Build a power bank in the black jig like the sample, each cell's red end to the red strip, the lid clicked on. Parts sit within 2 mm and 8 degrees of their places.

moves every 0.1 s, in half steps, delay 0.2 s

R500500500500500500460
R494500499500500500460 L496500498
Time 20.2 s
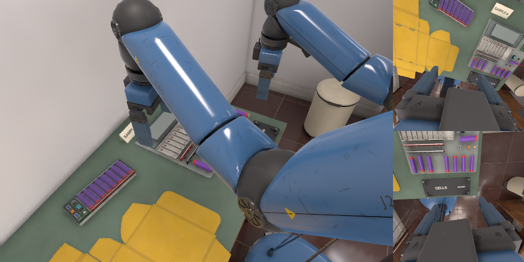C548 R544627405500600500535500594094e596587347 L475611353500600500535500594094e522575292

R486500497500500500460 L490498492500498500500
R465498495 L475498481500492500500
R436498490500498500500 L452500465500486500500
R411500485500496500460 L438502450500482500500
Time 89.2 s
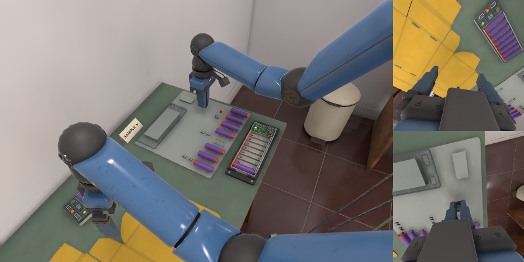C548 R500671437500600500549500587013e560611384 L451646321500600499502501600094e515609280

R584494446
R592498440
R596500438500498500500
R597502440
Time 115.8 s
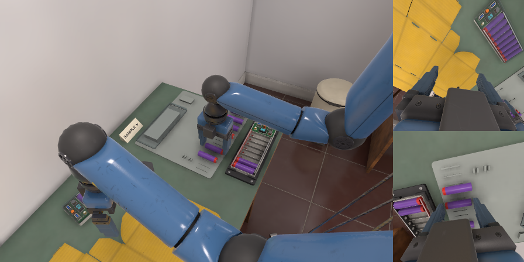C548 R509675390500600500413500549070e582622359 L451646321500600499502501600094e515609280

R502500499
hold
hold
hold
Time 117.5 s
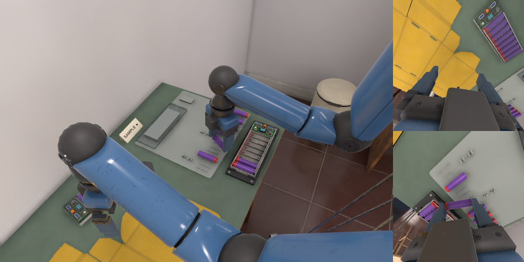C548 R513666387500600500453500588063e585622358 L451646321500600499502501600094e515609280

R528500488499594498500
R525500488498594501500
R527500487500594500500
R528500488500594500500
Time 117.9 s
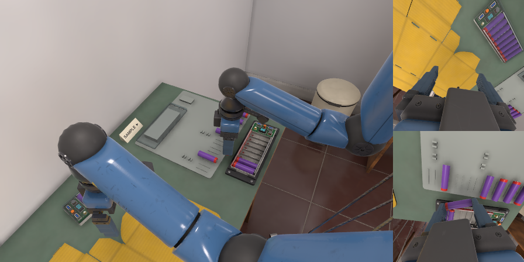C548 R520666385500600500524500597063e591623355 L451646321500600499502501600094e515609280

R528500488500594500500
R528500488500594500500
R527498489498592501500
R527500489498594501500
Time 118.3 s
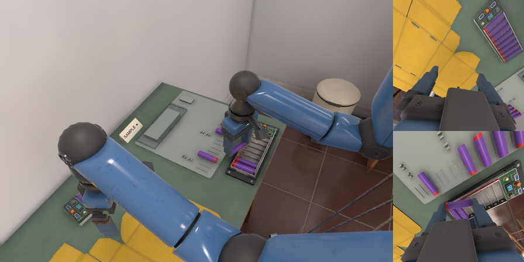C548 R526666382500600500582500557063e598623353 L451646321500600499502501600094e515609280

R527502489499592498500
R525504488499588498500
R522506490500574500500
R519508492500558500500
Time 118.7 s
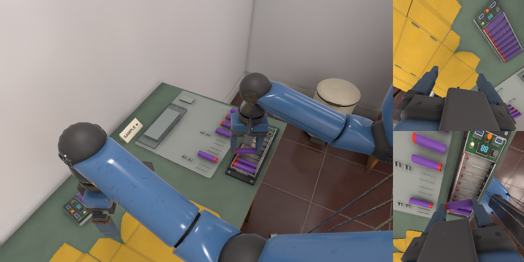C548 R532667380500600500600500490063e604622350 L451646321500600499502501600094e515609280

R509506496500536500500
R503504498500516500500
R502502499500506500500
hold
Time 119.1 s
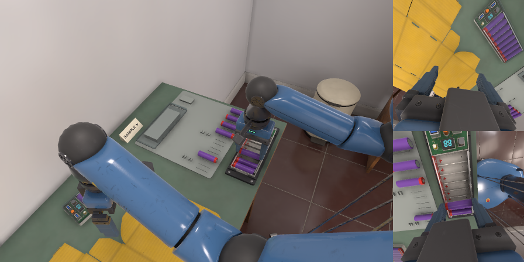C548 R535668378500600500589500454063e608622348 L451646321500600499502501600094e515609280

R500500500
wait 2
R500500500
R500504500
R500508500
R500514500
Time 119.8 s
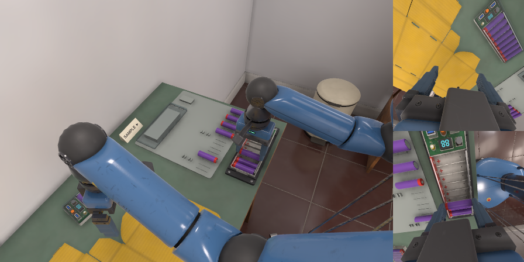C548 R535669378500600500588500453063e608622348 L451646321500600499502501600094e515609280

R500516500
R500514500
R500510500
R500506500
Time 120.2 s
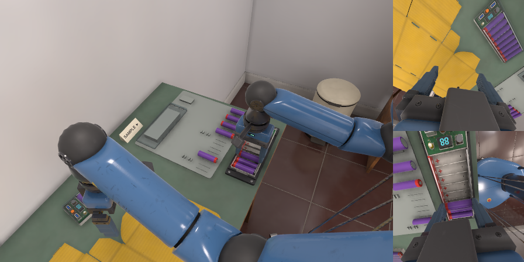C548 R535672378500600500588500453063e608622348 L451646321500600499502501600094e515609280

hold
hold
hold
R500500500500500500510
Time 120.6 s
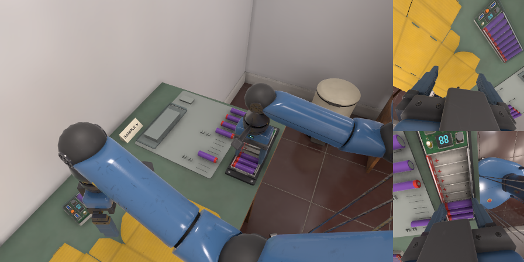C548 R535673378500600500588500453063e608622348 L451646321500600499502501600094e515609280

R500500500500500500504
hold
hold
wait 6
R500492500
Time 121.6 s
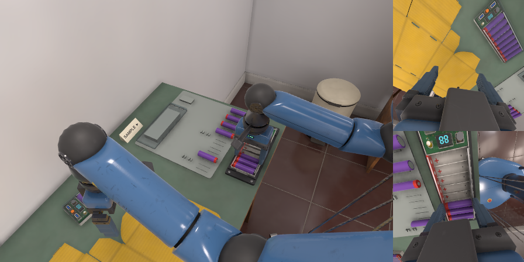C548 R535673378500600500588500453067e608622348 L451646321500600499502501600094e515609280

R500480500
R499476506
R496482515
R487488538500502500503
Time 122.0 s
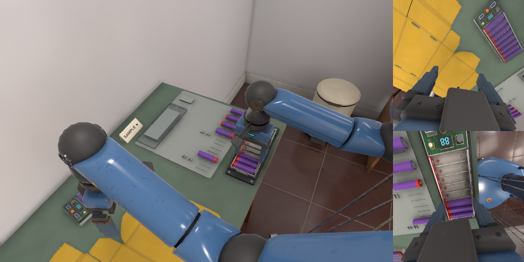C548 R535671379500600500588500453067e608622348 L451646321500600499502501600094e515609280

R476492572
R468496599500502500500
R464504611502502499500
R465512605502502499500
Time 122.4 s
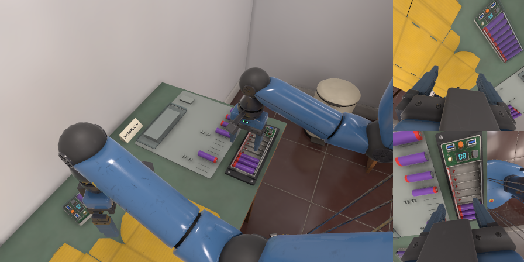C548 R531668390500600499588500452067e601623350 L451646321500600500502500600094e515609280

R472516588
R482516560501502502500
R490512531
R496508512
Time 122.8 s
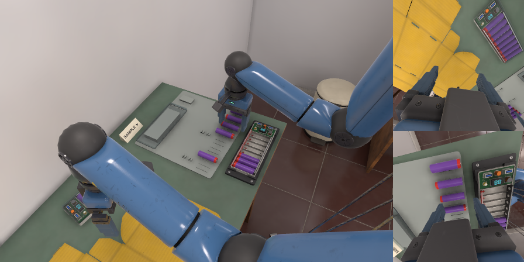C548 R524671411500600499587500451070e586622361 L450646321500600499502501600094e515609280

hold
R500500500502500499500
hold
hold
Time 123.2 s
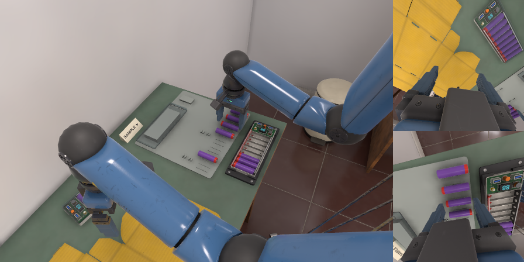C548 R523672414500600500587500451070e584622363 L451646321500600499502501600094e515609280

R500506500
R500512500
R500510500
R500508500
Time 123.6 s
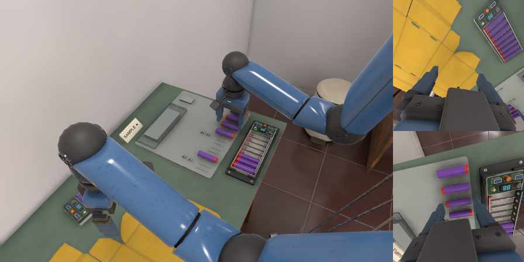C548 R523673414500600500587500451070e584622363 L451646321500600499502501600094e515609280

R500506500
R502504499500500500488
hold
hold
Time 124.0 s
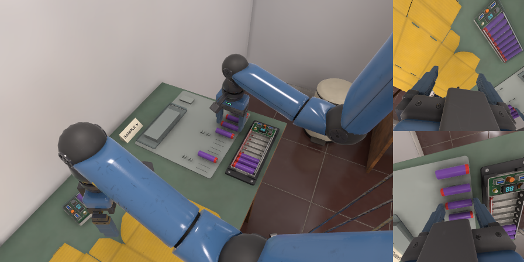C548 R523675414500600500587500451070e584622363 L451646321500600499502501600094e515609280

hold
hold
hold
R500498500
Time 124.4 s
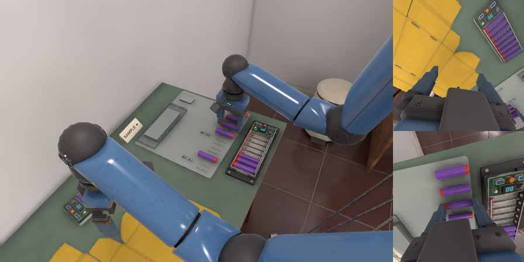C548 R523675414500600500587500451063e584622363 L451646321500600499502501600094e515609280

R500490500500500500493
R500482500500500500504
R500472500
R499466498
R503470491
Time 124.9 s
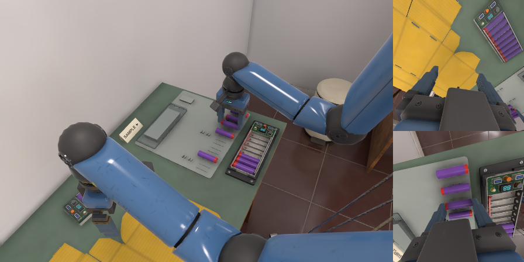C548 R523673414500600500587500451063e584622363 L451646321500600499502501600094e515609280

R510478479500498500500
R523486451
R535492423
R543498406500498500500
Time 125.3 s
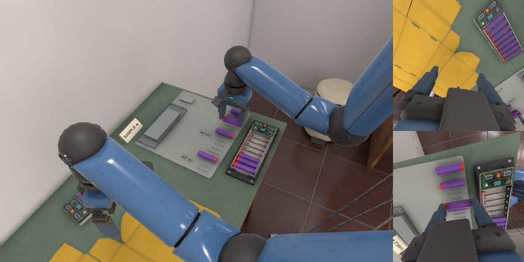C548 R524667411500600501587500451063e585622362 L450646321500600499502501600094e515609280

R544502401
R539506414
R530508434497498499500
R519508461
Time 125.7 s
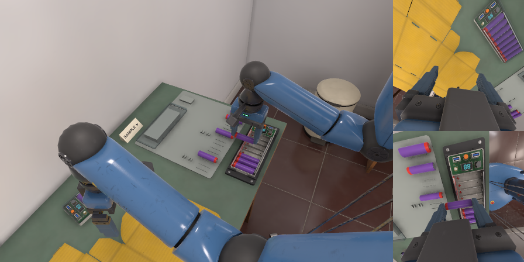C548 R534667390500600501588501452063e599623351 L451646321500600499502501600094e515609280

R508506483
R503504493
hold
R500500500
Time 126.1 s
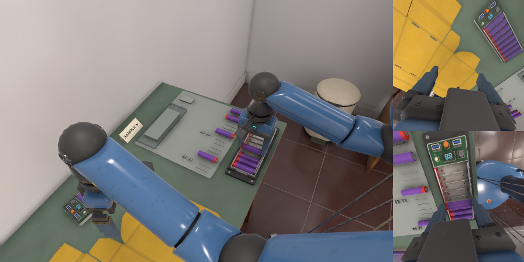C548 R537668383500600500588500453063e608622347 L451646321500600499502501600094e515609280

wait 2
R500502500
R500504500
R500508500
R501514502
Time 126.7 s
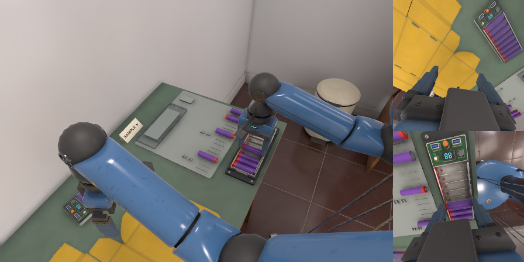C548 R537669383500600500588500453063e608622347 L451646321500600499502501600094e515609280

R501516502
R500514500
R499510498
R500506500
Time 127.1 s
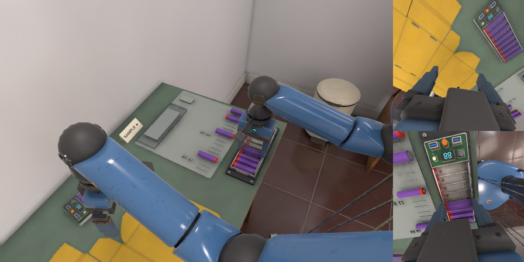C548 R537671383500600500588500453063e608622347 L451646321500600499502501600094e515609280

R500502500
R500500500
hold
hold
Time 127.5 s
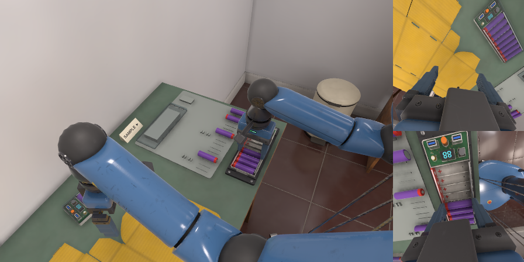C548 R537673383500600500588500453063e608622347 L451646321500600499502501600094e515609280

R500500500500502500510
R500500500500502500504
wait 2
R500492500
R500480500
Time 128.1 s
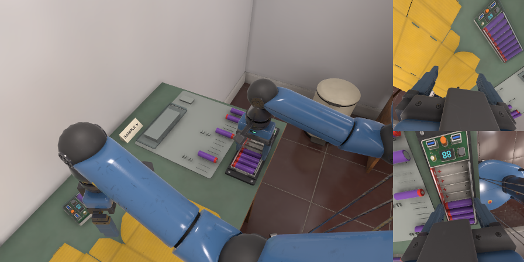C548 R537673383500600500588500452073e608622347 L451646321500600499502501600094e515609280

R498476504
R494480509
R481486525500500500503
R462492547
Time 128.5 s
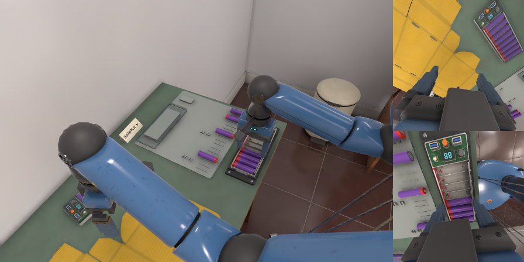C548 R537670383500600500588500452067e607622347 L451646321500600499502501600094e515609280

R446498563500502500500
R440506572
R445510568
R456514556501502502500
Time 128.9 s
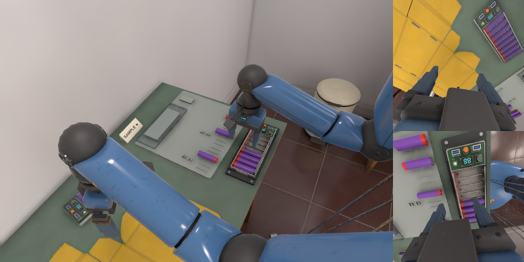C548 R529668393500600500587500452067e597623353 L451646321500600499502501600094e515609280

R470516537
R483512518
R494506509
hold
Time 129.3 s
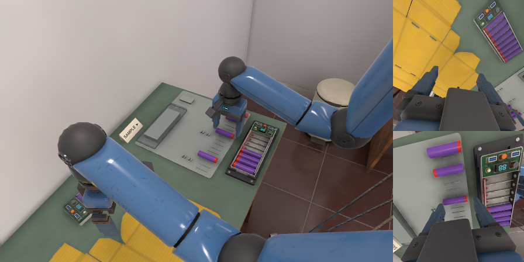C548 R519671405500600500587500451070e585622360 L450646321500600499502501600094e515609280

R500500500
hold
hold
R500506500
R500512500
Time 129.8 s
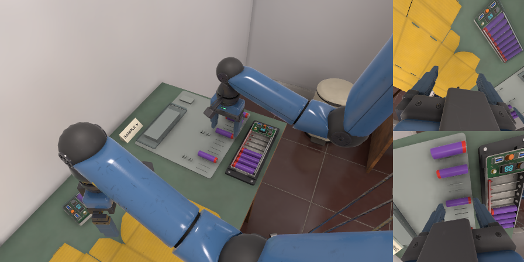C548 R518672406499600500587501451070e584622361 L451646321500600499502501600094e515609280

R500512500501500497500
R500510500
R499506498500500500500
R500502500500500500488
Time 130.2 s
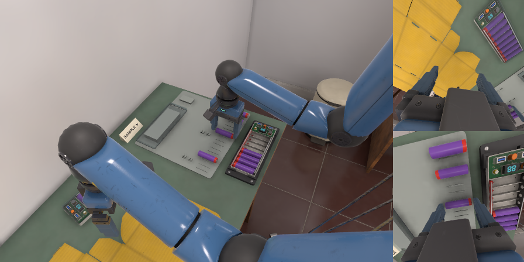C548 R518675406501600500587500451070e584622361 L451646321500600499502501600094e515609280

hold
hold
hold
hold
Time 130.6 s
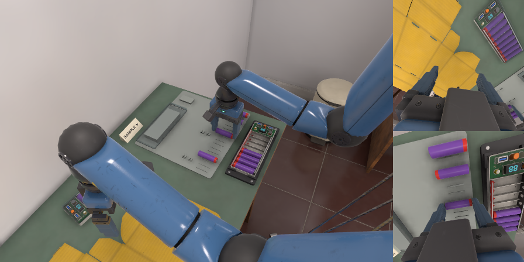C548 R518675406501600500587500451064e584622361 L451646321500600499502501600094e515609280

R500492500
R500482500500500500493
R500472500501500502504
R502466499
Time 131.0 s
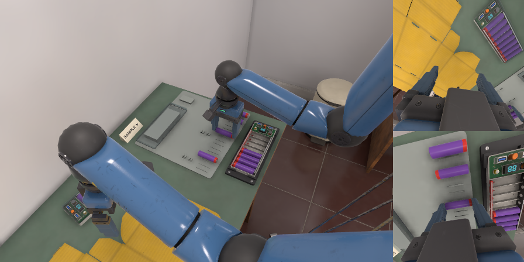C548 R518674406501600500587500451063e584622361 L451646321500600499502501600094e515609280

R502470496500492500500
R504478495499480498500
R511486491499458498500
R517492486500434500500
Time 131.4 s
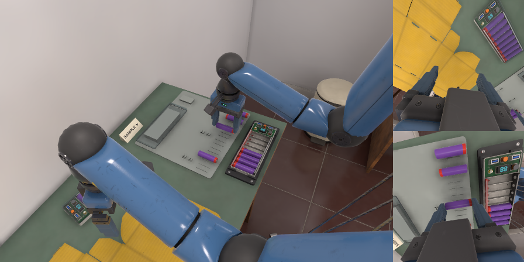C548 R518668406500600501589500455063e584622361 L451646321500600499502501600094e515609280

R519496482500416500500
R521498481500408500500
R523500480499406498500
R523500480499406498500
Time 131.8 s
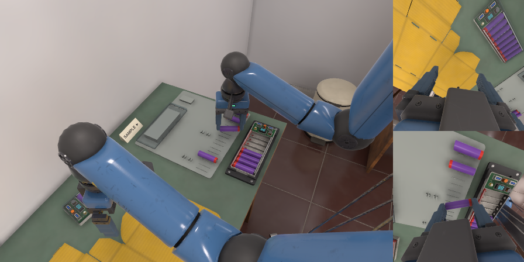C548 R522666403500600501600500507063e586623359 L451646321500600499502501600094e515609280

R523500480500404500500
R523498480500404500500
R523498480500404500500
R523500480500404500500
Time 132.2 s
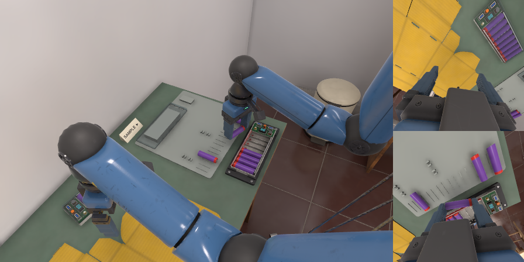C548 R527666398500600500570500572063e592623356 L451646321500600499502501600094e515609280

R523500480500406500500
R524500482499406498500
R524500482499404498500
R523500480500404500500
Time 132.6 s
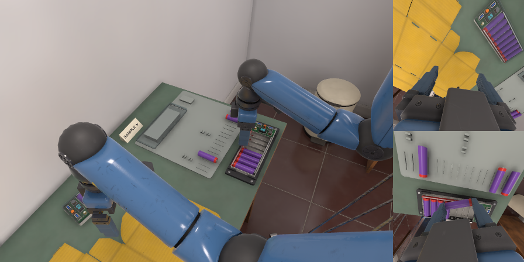C548 R532666394500600500504500600063e597623352 L451646321500600499502501600094e515609280

R521500481500406500500
R521504481500410500500
R518506483500424500500
R514508488500442500500
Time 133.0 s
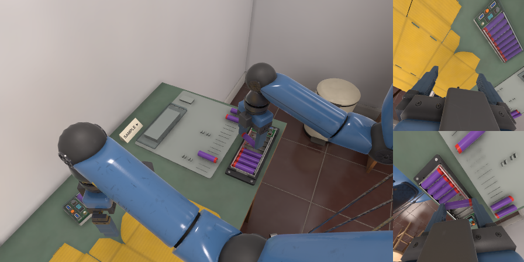C548 R537666390500600500437500578063e603622349 L451646321500600499502501600094e515609280

R508506494500464500500
R505504497500484500500
R502502499500494500500
hold
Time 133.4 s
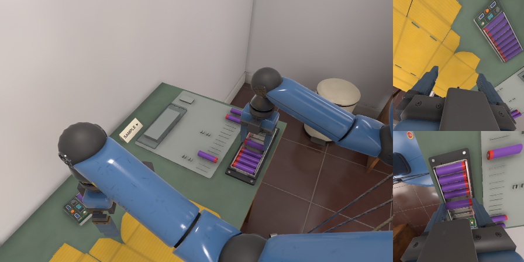C548 R540668387500600500413500549063e607622347 L451646321500600499502501600094e515609280

R500500500
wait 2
R500502500
R500504500
R500508500
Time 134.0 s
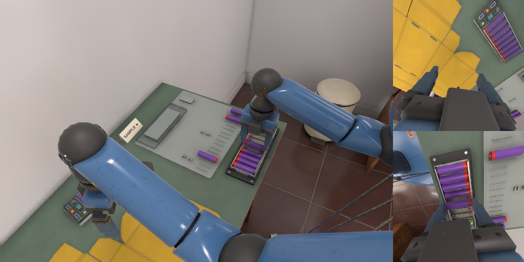C548 R540669387500600500412500547063e607622346 L451646321500600499502501600094e515609280

R500514500
R500516500
R500514500
R500510500
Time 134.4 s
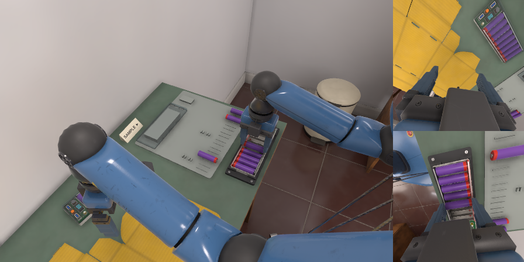C548 R540671387500600500412500547063e607622346 L451646321500600499502501600094e515609280

R500506500
hold
hold
hold
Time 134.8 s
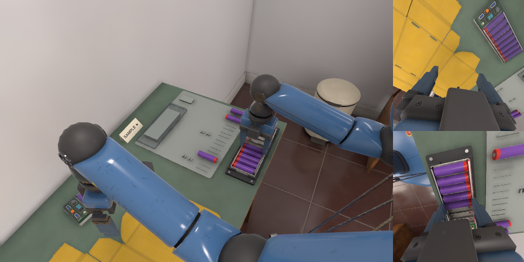C548 R539673387500600500412500547063e607622346 L451646321500600499502501600094e515609280

R500500500500500500510
R500500500500500500504
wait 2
R500492500
R500480500
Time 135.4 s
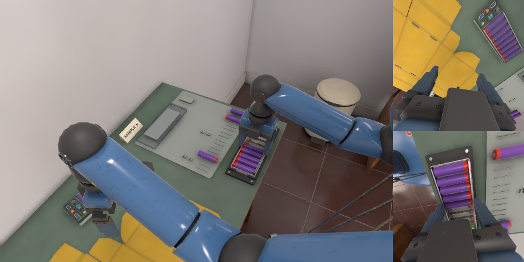C548 R539673387500600500412500547073e607622346 L451646321500600499502501600094e515609280

R498476504
R496482512
R487488538500500500503
R476492572
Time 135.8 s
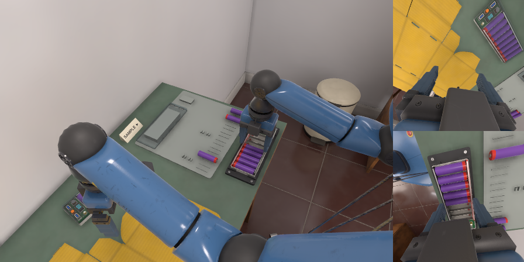C548 R539669388500600500412500547067e607622346 L451646321500600499502501600094e515609280

R469496598500502500500
R464504611
R465512605
R473516585
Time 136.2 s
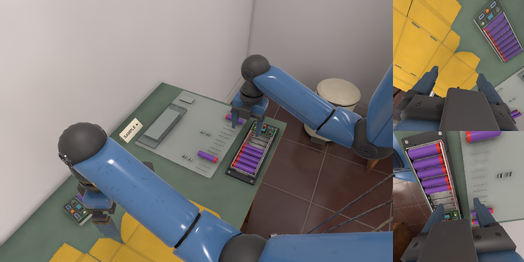C548 R534668405500600500412500548070e596623353 L451646321500600500502500600094e515609280

R481516558501502502500
R490512531
R496508512
hold
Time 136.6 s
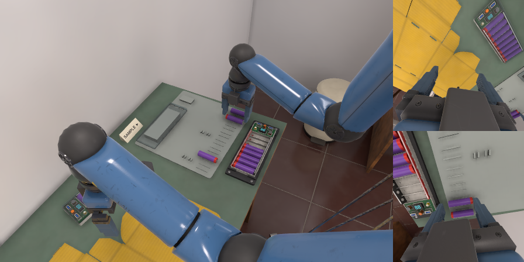C548 R528672422500600499413500549070e584622365 L451646321500600499502501600094e515609280

R500500500502500499500
hold
hold
R501504497
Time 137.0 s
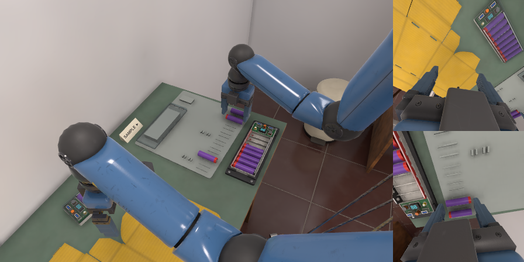C548 R528673423500600500413500549070e583622366 L451646321500600499502501600094e515609280

R501508497
R499510498500502500500
R499508498
R500506500
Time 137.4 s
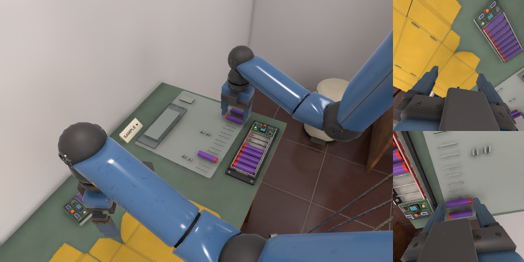C548 R528674422500600500413500549070e583622365 L451646321500600499502501600094e515609280

R500506500
hold
hold
R500498500500500500488
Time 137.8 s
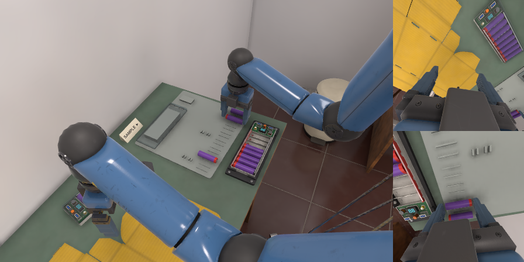C548 R527675422500600500413500550070e583622365 L451646321500600499502501600094e515609280

hold
hold
hold
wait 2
R502498499500500500493
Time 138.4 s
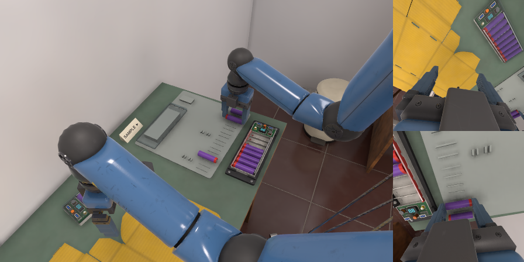C548 R527675422500600500413500550063e583622365 L451646321500600499502501600094e515609280

R502492499500500500504
R500484500
R500472500
R502464499
R504470492
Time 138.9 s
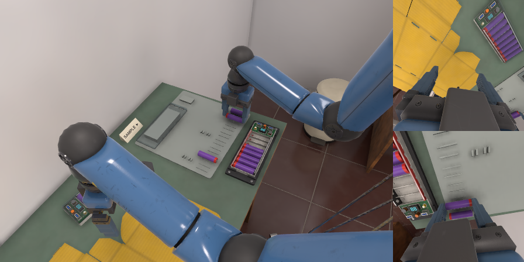C548 R528673422500600500413500550063e583622365 L451646321500600499502501600094e515609280

R510478479
R523484451500498500500
R536490425
R544496408500498500500
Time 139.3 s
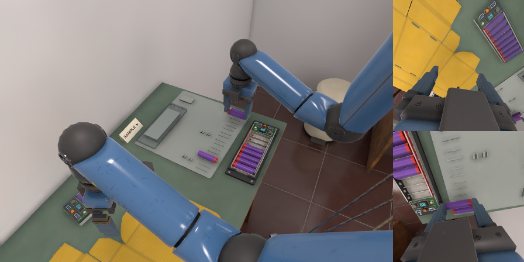C548 R529667419500600500413500550063e584622364 L451646321500600499502501600094e515609280

R545502405
R538506417497498499500
R530508437497498499500
R518508462
